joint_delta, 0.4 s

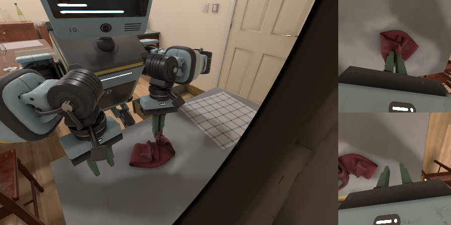R joints 136 39 -82 92 98 -104 49, 559 -214 908, -1 -1 -100, 10 -100 1, 28. L joints 133 14 -80 90 94 -91 62, 532 -20 897, 10 -17 -98, -27 -95 14, 7. Torso joints 254. Base. Camera 847 -248 1253, -61 53 -58, 65 76 2

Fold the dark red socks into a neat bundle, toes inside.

R510554490480493494290500 L491389440450445523463501 T502 B500500500
